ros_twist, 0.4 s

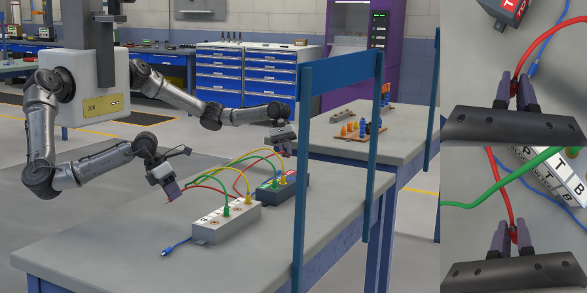R 589 -218 905, 43 24 -87, 77 -60 21, 14. L 650 405 904, 39 -33 -86, -90 -33 -28, 14. Base. Camera 1564 -1448 1460, -53 81 -25, 83 55 1

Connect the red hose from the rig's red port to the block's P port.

right_twist: {linear: {x: 0.103, y: 0.057, z: 0.027}, angular: {x: 0.40, y: -0.41, z: -0.29}}
right_gripper: {position: 0.000}
left_twist: {linear: {x: 0.038, y: -0.099, z: 0.030}, angular: {x: -0.51, y: -0.30, z: 0.38}}
left_gripper: {position: 0.000}
cmd_vel: {linear: {x: 0.000, y: 0.000}, angular: {z: 0.000}}
